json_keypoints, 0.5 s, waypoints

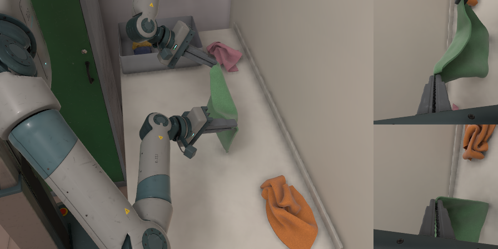R 593 -196 243, 91 16 -39, -42 17 -89, 4. L 602 2 329, 80 -7 -60, -60 -10 -79, 2. Base. Camera 258 -855 1029, 20 65 -73, 95 -30 -1
{"right": {"points": [484.5, -215.6, 290.5, 598.2, -198.4, 254.1, 588.1, -194.2, 232.5]}, "left": {"points": [505.6, 10.4, 400.2, 594.8, 0.8, 319.7, 608.3, 3.1, 337.6]}, "base": [0.0, 0.0, 0.000]}

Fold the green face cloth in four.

{"right": {"points": [431.0, -250.0, 337.6, 547.9, -233.1, 312.4, 539.5, -233.9, 287.2]}, "left": {"points": [446.6, 19.7, 376.9, 538.9, 7.2, 300.6, 550.6, 5.7, 317.8]}, "base": [0.0, -0.1, 0.000]}
